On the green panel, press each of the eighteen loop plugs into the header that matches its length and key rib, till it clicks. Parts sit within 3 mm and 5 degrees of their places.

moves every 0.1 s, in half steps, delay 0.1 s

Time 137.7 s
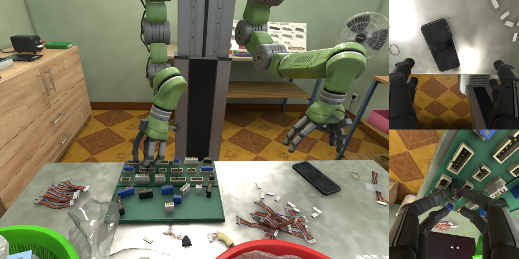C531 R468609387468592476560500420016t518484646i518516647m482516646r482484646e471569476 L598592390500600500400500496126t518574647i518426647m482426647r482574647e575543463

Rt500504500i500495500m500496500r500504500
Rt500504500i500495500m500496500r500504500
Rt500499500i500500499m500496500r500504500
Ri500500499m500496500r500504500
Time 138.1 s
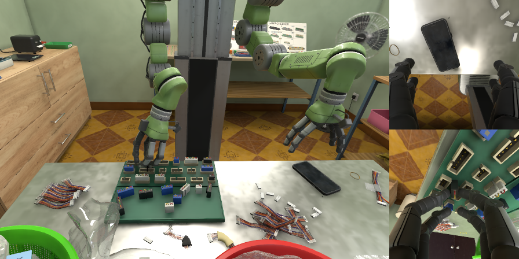C531 R468609387468591476560500420012t518486647i518514647m482512646r482488646e471569476 L598592390500600500400500496126t518574647i518426647m482426647r482574647e575543463

Rm500496500r500505500
Rm500496500r500505500
Rm500496500r500505500
Rm500498500r500501500
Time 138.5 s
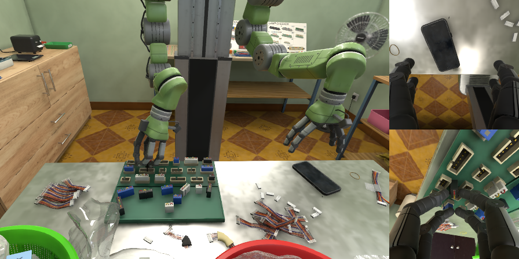C531 R468609387468591476560500420014t518485647i518515646m482508646r482493647e471569476 L598592390500600500400500496126t518574647i518426647m482426647r482574647e575543463

Rt500511496i500484494m500486493r500515493
Rt500522489i500470484m500472482r500529481
Rt500528484i500462475m500463473r500537472
R499498502i500463476m500464474
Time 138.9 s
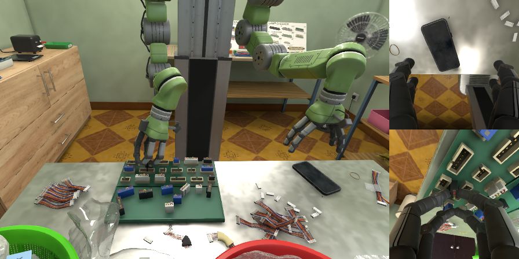C531 R468609387468591476560500420008t518488646i518512646m482506645r482496645e471569476 L598592390500600500400500496126t518574647i518426647m482426647r482574647e575543463

R499484502r500535474
R502470501500502500500
R517460501500508500500
R536460498500518500500
